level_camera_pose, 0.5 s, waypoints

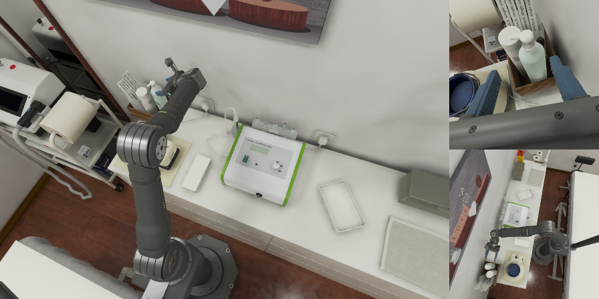R -336 835 742, -74 55 39, 47 0 88, 70. Camera 1114, -8 89 45, 100 9 0
R416709435426555539547500588070

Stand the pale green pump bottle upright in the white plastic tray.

R413712440425555536543500590070
